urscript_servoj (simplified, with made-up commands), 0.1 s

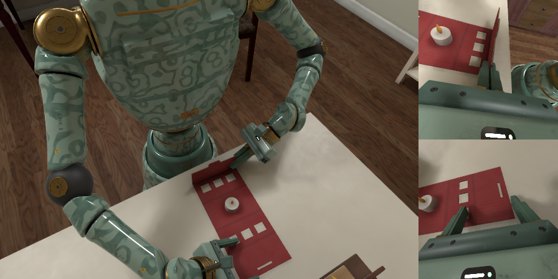R joints 60 24 -69 57 -81 64 -102, 564 -55 815, 3 82 -57, 100 -3 0, 89. L joints 18 46 -48 119 -117 58 -70, 314 60 825, -2 -82 -58, -100 3 0, 2. Torso joints 318. Base. Camera 721 -227 1594, -54 27 -80, 46 89 0
right: servoj([1.0504, 0.4165, -1.2045, 0.9900, -1.4122, 1.1236, -1.7745])
right: rq_move(48)
left: servoj([0.3202, 0.7945, -0.8292, 2.0802, -2.0345, 1.0194, -1.2190])
left: rq_move(251)
set_torso([0.318])
set_base([0.000, 0.000, 0.0000])

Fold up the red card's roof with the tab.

right: servoj([1.0487, 0.4121, -1.2088, 0.9837, -1.4171, 1.1205, -1.7786])
right: rq_move(62)
left: servoj([0.3201, 0.7962, -0.8309, 2.0821, -2.0307, 1.0253, -1.2181])
left: rq_move(255)
